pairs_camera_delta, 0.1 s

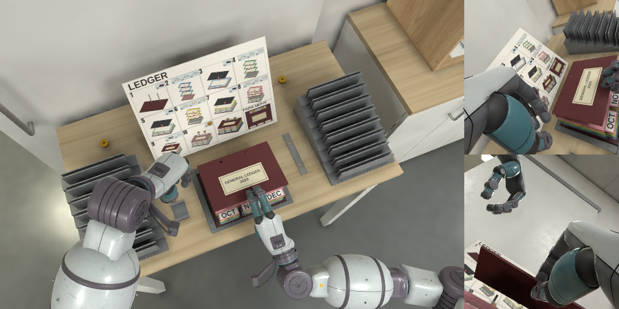R 53 111 1011, -35 -75 56, -12 -56 -82, 0, tips 21 44 155, 26 62 150, 6 63 152. L -133 79 894, 0 37 93, -38 86 -34, 13, tips 22 -41 153, 34 -75 154, 9 -74 154. Base. Camera 1114, -1 -38 -93

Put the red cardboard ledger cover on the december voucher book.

R: position x=-2 y=-3 z=+6 rotation rx=+0.1 ry=-0.1 rz=+0.0 thumb thumb_x=+3 thumb_y=+17 thumb_z=-5 index index_x=+3 index_y=-13 index_z=-7 middle middle_x=+1 middle_y=-5 middle_z=-2 | L: position x=+0 y=+0 z=-1 thumb thumb_x=+0 thumb_y=+0 thumb_z=+0 index index_x=-1 index_y=+0 index_z=+0 middle middle_x=+0 middle_y=+0 middle_z=+0 | base forward=+0 left=+0 turn_left=+0.0
